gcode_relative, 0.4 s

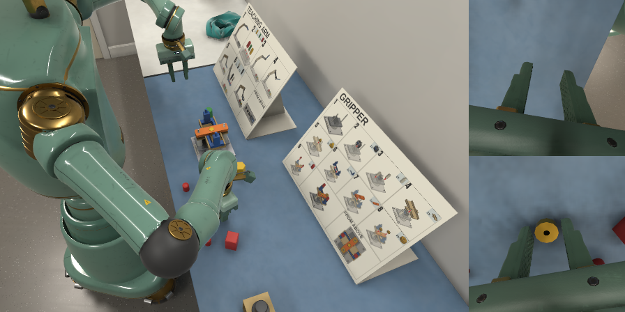R 373 -286 20, -1 0 -100, 25 -97 0, 33. L 373 175 158, 0 1 -100, -100 0 0, 33. Base. Camera 260 -754 847, 20 61 -77, 95 -31 0

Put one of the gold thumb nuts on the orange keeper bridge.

T1 G91 G1 X0.3 Y-0.1 Z8.0 A0.0 B0.0 C0.0 S14.8
